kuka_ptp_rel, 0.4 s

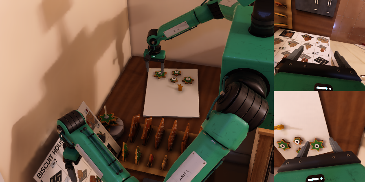R joints 53 59 -83 69 -99 60 -84, 570 -537 74, 0 1 -100, 100 9 0, 70. L joints 34 34 -24 99 46 -115 28, 584 324 272, 0 0 -100, 0 100 0, 110. Torso joints 846. Base. Camera 60 1071 1329, 28 -72 -64, -95 -32 -6

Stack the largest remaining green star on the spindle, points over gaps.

R: PTP_REL {A1 -1.75, A2 1.03, A3 0.84, A4 -4.16, A5 2.82, A6 -1.52, A7 -5.85}
R: GRIP(72.9)
